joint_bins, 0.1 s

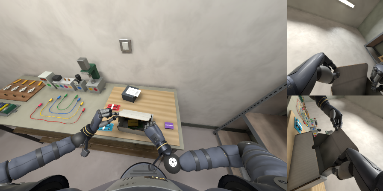R joints 31 41 -101 126 -67 -69 63, 377 -32 138, 84 4 -54, 37 69 63, 0, tips 11 38 123, 16 53 125, 7 45 63, -10 43 56, -22 41 51. L joints 0 64 -48 113 34 51 23, 388 144 232, 45 -87 -20, -31 6 -95, 0, tips 16 -38 124, 17 -53 125, 6 -44 73, -10 -40 65, -21 -39 58. Torso joints 776. Base. Head 0 49. Camera 128 0 685, 66 0 -75, 0 -100 0

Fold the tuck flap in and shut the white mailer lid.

128 128 128 128 128 128 128 0 127 127 128 127 130 128 128 128 128 128 128 128 128 128 128 128 128 128 128 128 128 128 0 128 128 128 128 128 128 128 128 127 128 128 127 129 128 127 128 128 128 128 128 128
